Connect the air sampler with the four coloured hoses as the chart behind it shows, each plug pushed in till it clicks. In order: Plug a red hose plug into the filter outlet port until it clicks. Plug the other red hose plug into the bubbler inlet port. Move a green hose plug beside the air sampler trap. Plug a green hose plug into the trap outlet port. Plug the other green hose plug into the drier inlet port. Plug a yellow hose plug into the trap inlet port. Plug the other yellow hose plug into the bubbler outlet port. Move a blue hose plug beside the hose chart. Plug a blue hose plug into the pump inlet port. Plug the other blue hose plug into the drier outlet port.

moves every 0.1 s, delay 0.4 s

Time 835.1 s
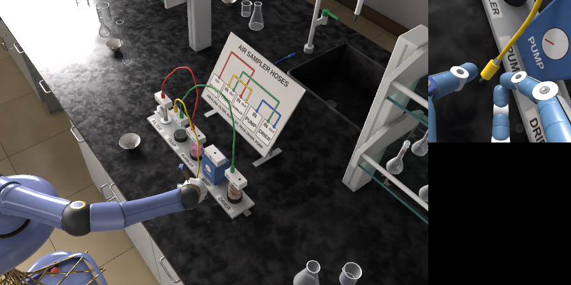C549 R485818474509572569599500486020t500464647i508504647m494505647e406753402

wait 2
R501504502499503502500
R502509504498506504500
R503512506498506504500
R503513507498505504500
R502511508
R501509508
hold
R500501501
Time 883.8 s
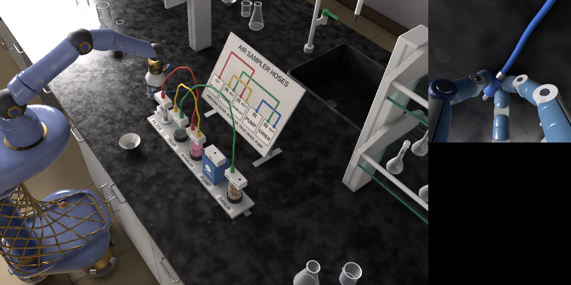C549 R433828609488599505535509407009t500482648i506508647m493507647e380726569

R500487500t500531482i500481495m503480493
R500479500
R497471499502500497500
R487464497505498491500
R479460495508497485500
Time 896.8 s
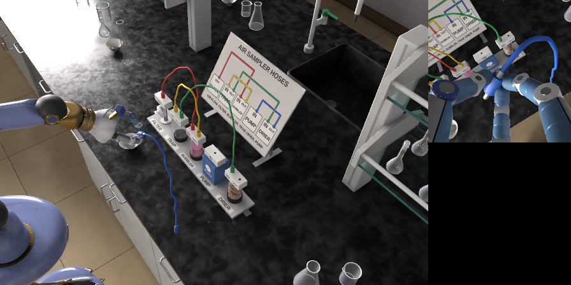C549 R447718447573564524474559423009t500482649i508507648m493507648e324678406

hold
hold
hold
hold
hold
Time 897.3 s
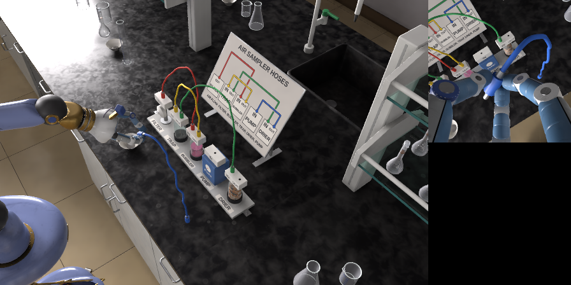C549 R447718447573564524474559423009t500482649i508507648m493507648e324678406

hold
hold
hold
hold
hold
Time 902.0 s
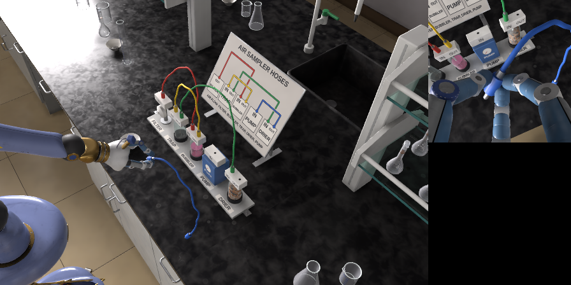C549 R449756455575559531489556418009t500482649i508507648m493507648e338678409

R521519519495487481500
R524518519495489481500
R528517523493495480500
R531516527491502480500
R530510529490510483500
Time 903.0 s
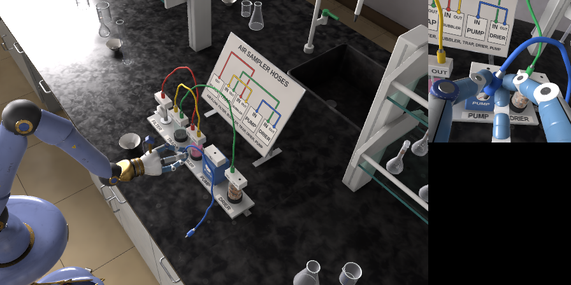C549 R475775477589517543539523411009t500482649i508507648m493507648e375696444

R526507522494518494500t500518490i496491497m498490496
R530513517495514495500t500524486i496487495m499487494
R528515508498509497500t500528484i498483494m501483494
R520514503t500530482i498480493m504480493
R511508499
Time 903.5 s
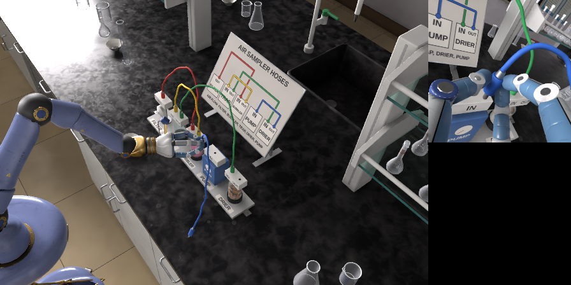C549 R488776489600506506505504400011t500481649i507508648m493508648e372713468

hold
R501500500t500507498i503493500m504496500
Rt500511497i505489499m506493499
Rt500516495i506484498m508490498
Rt500523491i504483497m509487495
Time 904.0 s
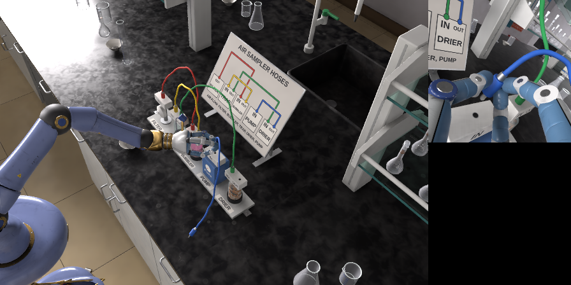C549 R500782493600501491491500400010t500483648i505509647m490507647e380730474

Rt500528487i502482495m508484493
Rt500532482i498481494m505482491
hold
hold
hold
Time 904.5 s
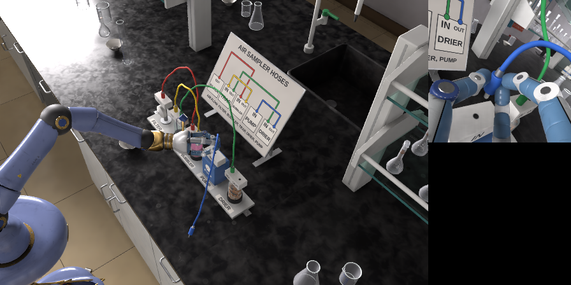C549 R501782493600501492492500400010t500481650i509506648m494507648e380730474

hold
Rt500511494i493498497m494494499
Rt500516490i490497495m491491499
Rt500519488i487495493m489487498
Rt500523485i489489492m493485497
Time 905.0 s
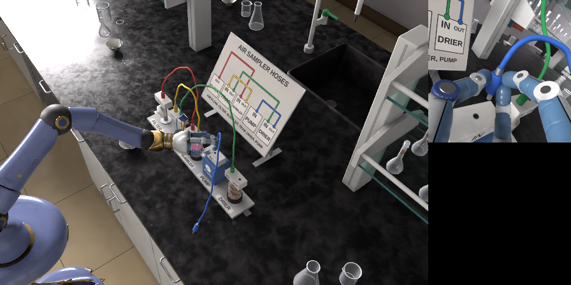C549 R501782493600501492492501400010t500482650i511505648m496508647e380730474

Rt500526483i495482493m499482495
Rt500529483i499481495m508482494
hold
Rt500504501i513490503
Rt500499504i518491505
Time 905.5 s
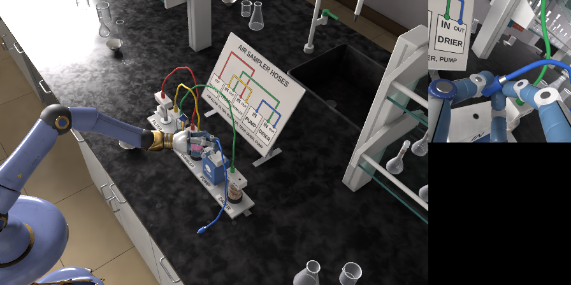C549 R501782493600501492492501400013t500484647i500512645m485506648e380730474

Rt500493505i512494504
Rt500496501i503498501
Ri496502499
Ri496502499
hold
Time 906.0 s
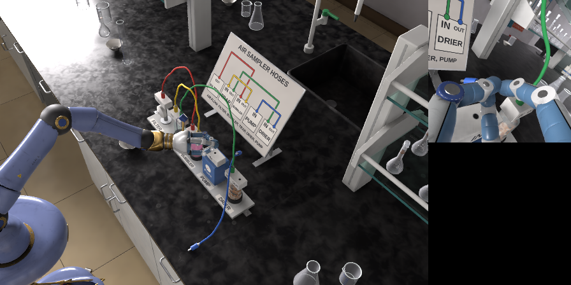C549 R501782493600501492492500400004t500492645i505505646m487489645e380730474

hold
hold
Ri499500500
hold
hold
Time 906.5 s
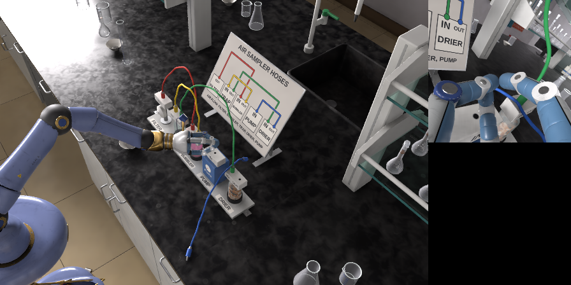C549 R501782493600501492492500400008t500490646i508504647m488488644e380730474

hold
hold
hold
hold
hold
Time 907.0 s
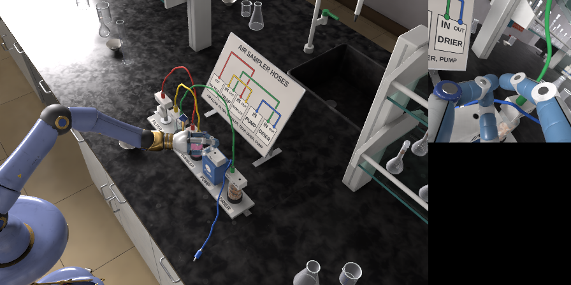C549 R501782493600501492492500400007t500490646i507504647m488488644e380730474

hold
hold
hold
hold
hold
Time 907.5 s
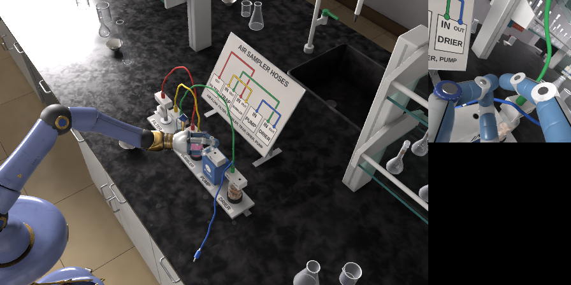C549 R501782493600501492492500400007t500490646i507504647m488488644e380730474

hold
hold
hold
hold
hold
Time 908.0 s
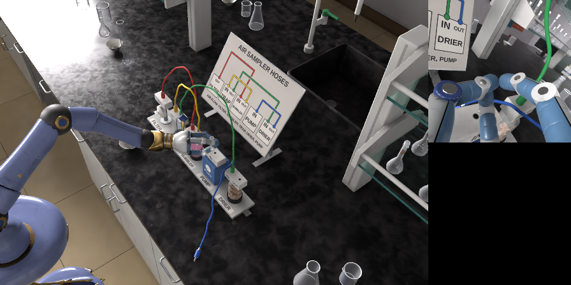C549 R501782493600501492492500400007t500490646i507504647m488488644e380730474

hold
R491499500
R479498501
R468495502e478484505
R462494501499500501500
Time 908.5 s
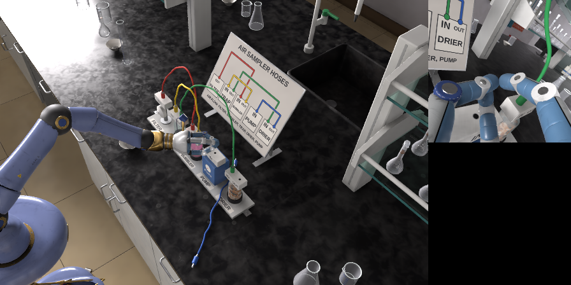C549 R501782493600501492492500400007t500490646i507504647m488488644e380730474

R456493496498499504500
R454492486497498507500
R462494471493495512500
R474498458490493518500
R481501452489493521500
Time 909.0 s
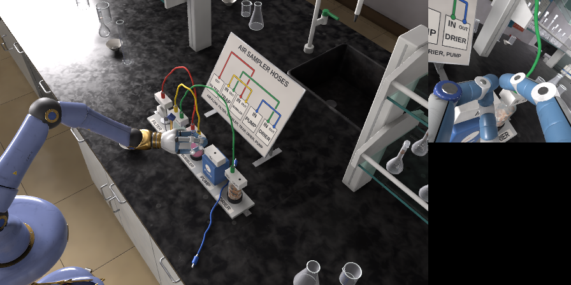C549 R490781494600502492492500400007t500490646i507504647m487488644e372723475

R485502451488493521500
R490505451488492520500
R496509451488491520500
R504513451487491520500
R510515451486491520500
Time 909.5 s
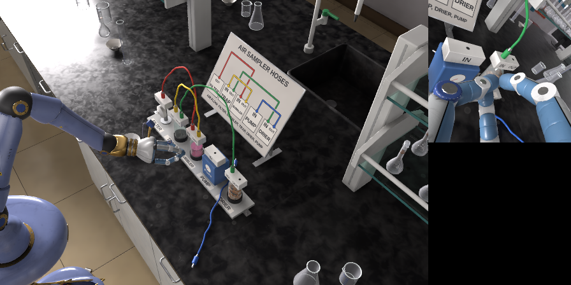C549 R470780478596527501505486401007t500490646i507504647m488488644e362699460

R515518452485490519500
R519519452485490519500
R520520453486490518500
R520520454486490518500
R519519458487489518500
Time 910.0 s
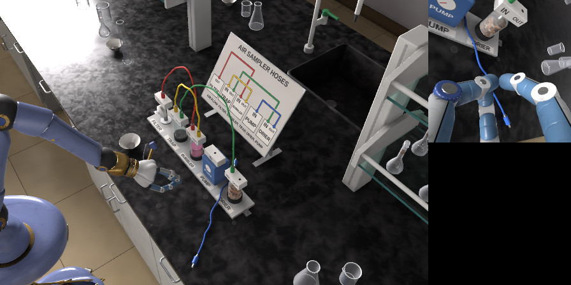C549 R468786452580560506530469410007t500490646i507504647m488488644e364688439

R518519463489488519500
R516518468491488519500
R515518473492487520500
R513517479494487520500
R511516483496487520500
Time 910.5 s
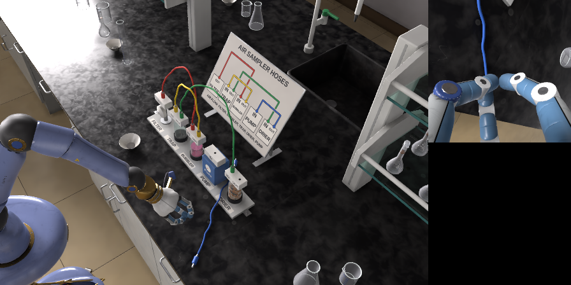C549 R478798427555584500558462428007t500490646i507504647m488488644e381693425

R510515485497487521500
R510515487497487521500
R510516488497488519500
R509516490498490516500
R505518494499493511500
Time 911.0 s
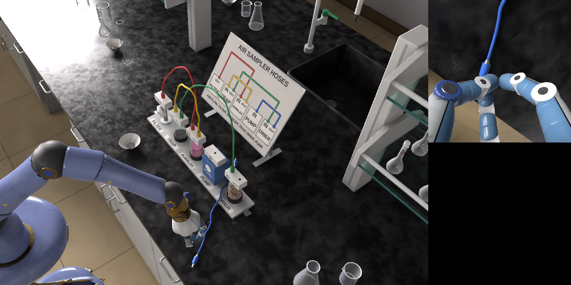C549 R485807413521598497585481451007t500490646i507504647m488488644e400707415

R502519498
R500512500
R500504500499500500500
hold
hold
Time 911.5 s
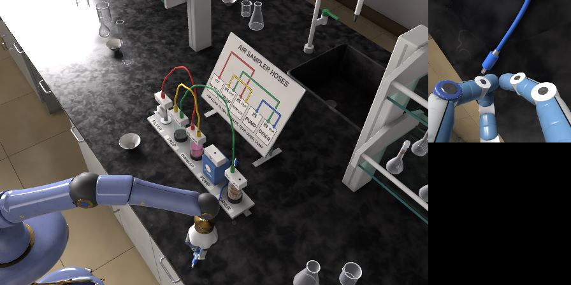C549 R488816407490599495595508469007t500490646i507504647m488488644e416734411

Rt500487501m506514502
Rt500484500m506516503
Rt500482501
Rt500483501
Rm500502500
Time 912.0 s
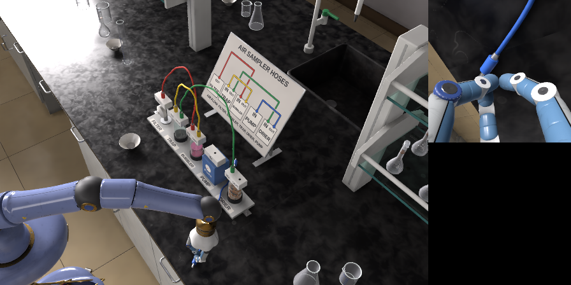C549 R488820407489599494595509470007t500490646i507504647m488488644e416737411

hold
hold
hold
hold
R498508501500502500500
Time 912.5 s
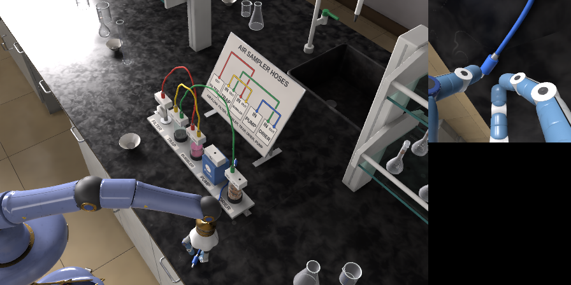C549 R488819407489599494595509470015t500469647i507504647m493503647e416737411

R496515501500504500500
R496518501500504500500
R496517500500503500500
R497515500500502500500
R498511499
R499506499
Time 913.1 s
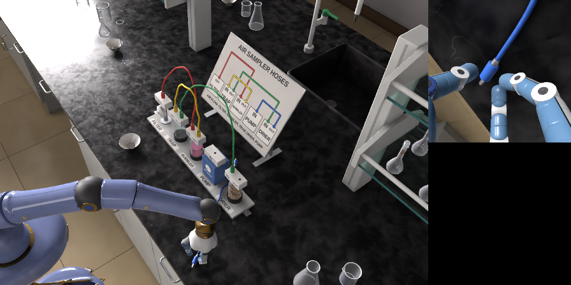C549 R487824407488599494594509466019t500464647i507504647m492504647e417737411

Ri501501500
Ri501502501m501501500
R499503500i502503501m502502500
Rt500512500i502504502
Rt500518500i502505502m502503500
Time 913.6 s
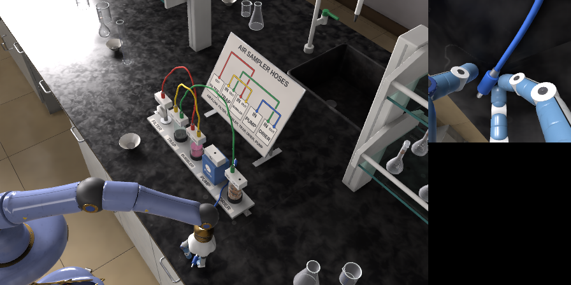C549 R486829407489599495593509464018t500464647i506503646m492503647e417739411

Rt500518500i502506503
Rt500513499
Rt500518496
Rt500522493i503502503m501498499
R501504499t500525490i504499502m501495499
Rt500525487i505494502m501490498
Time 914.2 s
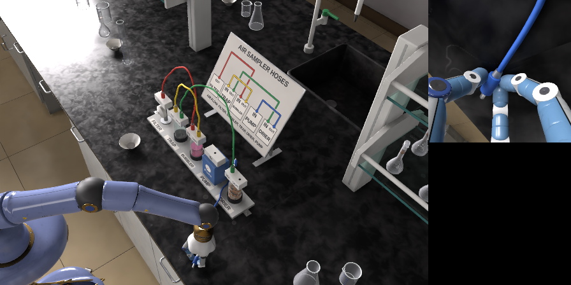C549 R486829407489599495593509464011t500478648i507505647m493506647e417739411

Rt500524484i506489500m502484496
Rt500521486i506484499m502480494
Rt500519487i505483498m505479492
Rt500520486i504483497m507478490
hold
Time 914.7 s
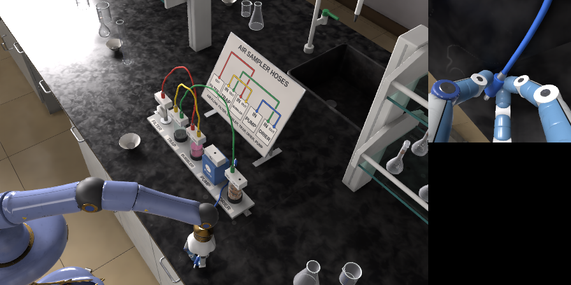C549 R486828408489599495593509464010t500484649i506509647m492510648e417739411

hold
R498501500
R498499500
R499495500
R500489500t500507500i499498500m499498500
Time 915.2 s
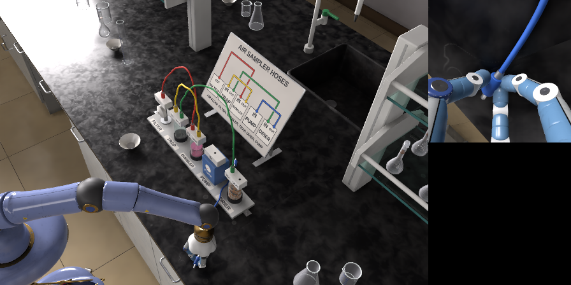C549 R487829407489599495593508464009t500480647i507506646m493505647e417739411

R499481499t500511499m499497500
R497475497500501498500t500516498i498497499m498496500
R491475487500505493500t500521495i498494498m499493499
R483476477500508488500t500523491i498490497m500490497
R477478472501510486500t500523487i499486496m501486496
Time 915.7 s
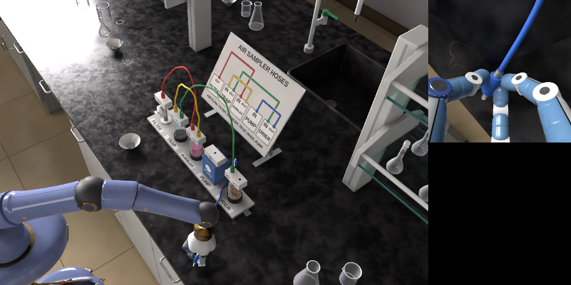C549 R486826407488599495593509464010t500479648i508506647m493506647e417737411

R476479472501510486500
R476479472500510485500
R476479472500511485500
R476477473502512485500
R478474475502513486500
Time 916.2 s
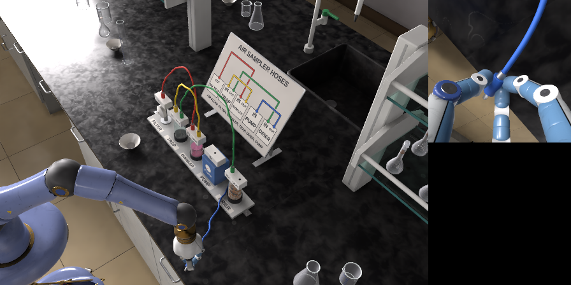C549 R479813397507600496588492452010t500483650i506509647m492508648e406714408

R481470479503514486500t500503496i500493498m501493498
R484467485504514487500t500505493i500489497m502490497
R487462490506515487500t500506492i501486496m503487496
R490459496508516488500t500513490i500486496m503486495
R493456501509517489500t500520490i499487496m502486495
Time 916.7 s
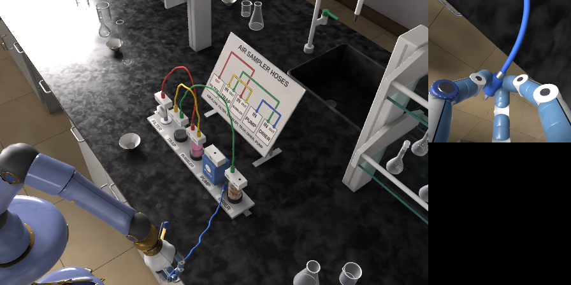C549 R468800383533594493569470434010t500482649i507508647m492508648e385694404

R496455504509517490500t500526490i498490496
R497453507510516490500
R497454509510516491500
R497456512511516491500i498502500m499500500
R497457517512515491500i497501500m498499500
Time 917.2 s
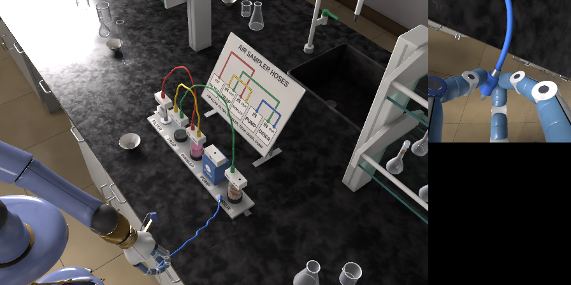C549 R462778380552585491538467413010t500477646i508502646m494503646e365683405

R496459522513513492500i496500499m498497500
R496462527514512493500i496491498m498488499
R496466532515511494500i496482495m500480496
R496469536516509495500i495478493m505478493
R495473538516507495500
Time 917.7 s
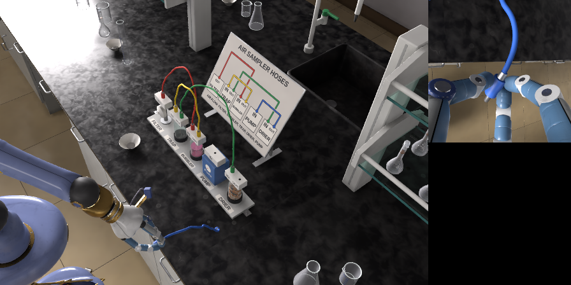C549 R461753387564577491506483402012t500486645i507512648m492512648e347678408

R495475539516506495500
R495476541516506496500t500519490i504490497m506484493
R495478541516506496500i506487496
R493482541516505497500t500520489i508485496m506485494
R491487542515503498500i505484495
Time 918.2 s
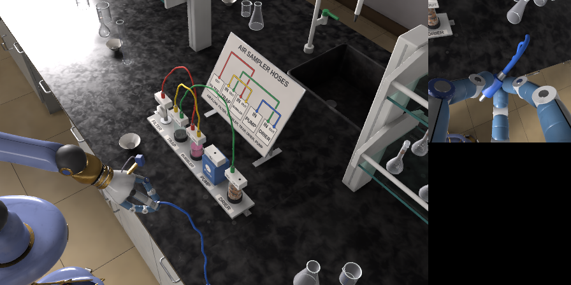C549 R459736406570571500488512401010t500483646i505509648m490507649e335677408

R489493542514502500500i501482495m507485493
R487498541513501501500t500519490i497481494
R486502540511499502500
R486504538510498502500
R488504531509499502500
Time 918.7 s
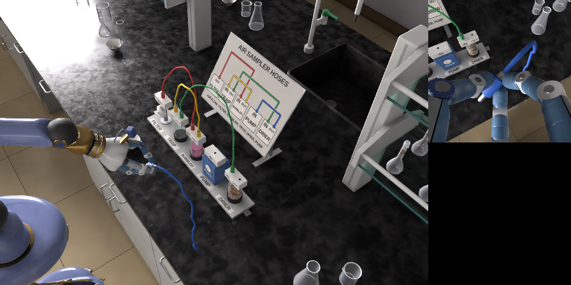C549 R455726429574566512480540410011t500484646i511506647m490507649e328678409

R491503523507499502500
R495502513
hold
hold
hold
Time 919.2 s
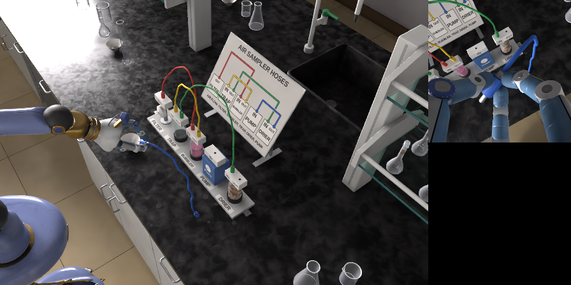C549 R448727448572565524478554419011t500484646i511505647m490507649e325678410

hold
hold
hold
hold
hold
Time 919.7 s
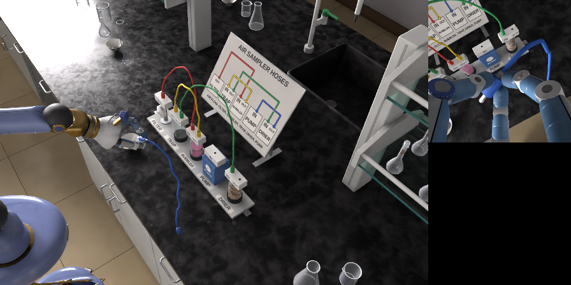C549 R447728451571565527478557420011t500484646i511505647m490507649e325678409

hold
hold
hold
hold
hold
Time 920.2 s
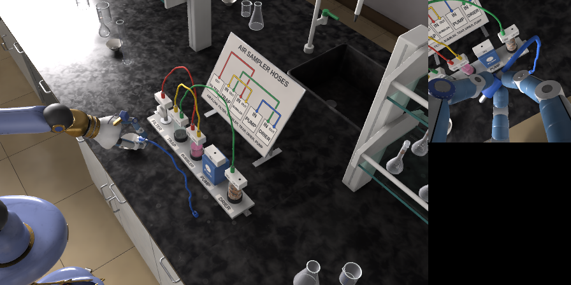C549 R447728451571565527478557420011t500484646i511505647m490507649e325678409

hold
R500510501
R499521502501500500500
R499532503501500501500
R499538503
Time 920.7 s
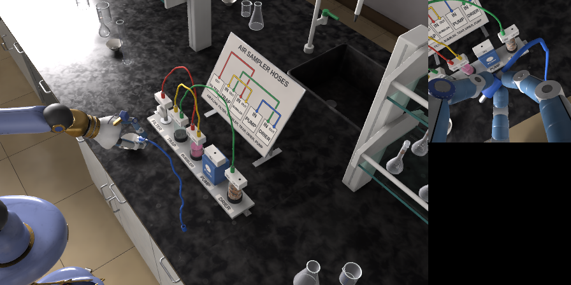C549 R447728451571565527478557420011t500484646i511505647m490507649e325678409

R501543505499499500500
R503542507499498498500
R506534508498497495500
R507524509497496492500
R508520510497496491500
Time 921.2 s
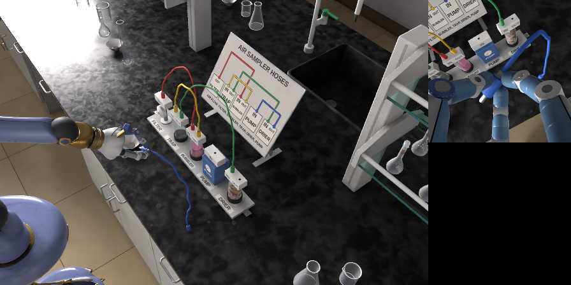C549 R447740452571565527478557421011t500484646i511505647m490507649e328678410

R510520512497495490500
R516521514495494486500e540504496
R521521517494493482500
R523520517493492479500
R523521520493491479500
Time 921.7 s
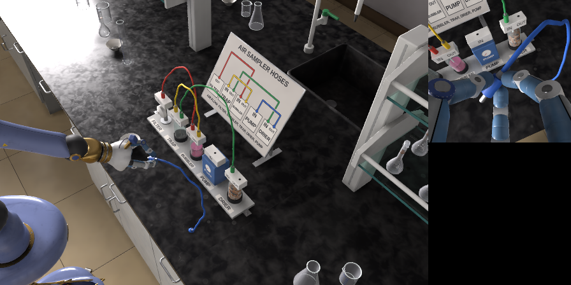C549 R451759457576558529490555417011t500484646i511504647m490507649e338678413

R524521523492493480500
R527519525491497480500
R530517529489502481500
R532514533487507483500
R532509534487512486500
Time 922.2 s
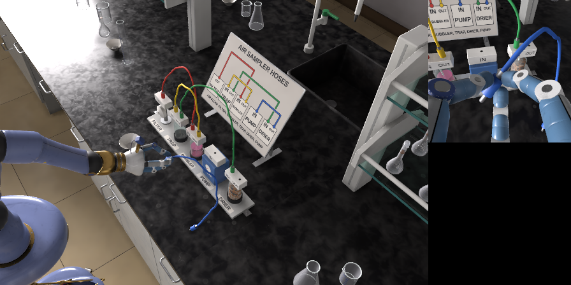C549 R463769467587534535518543412011t500484646i512504647m491507648e367684408

R531504533488516488500
R529501532489517490500
R529503531490517492500
R532509525491514493500
R532513517494510495500
